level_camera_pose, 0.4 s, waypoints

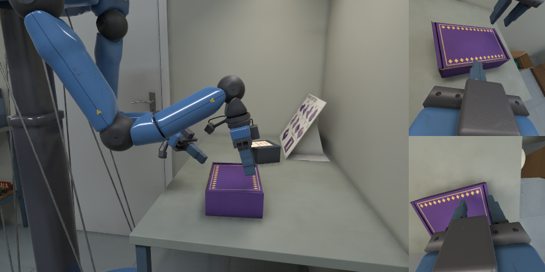R 127 273 739, 25 97 -7, -18 -2 -98, 50. L -8 296 888, 70 48 -53, -51 -18 -84, 0. Base. Camera 412, 0 24 97, 100 0 0
R532568435525597493482498402050 L498574472570548447449482416000 B500500500

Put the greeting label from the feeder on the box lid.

L510571498574532441466442426035
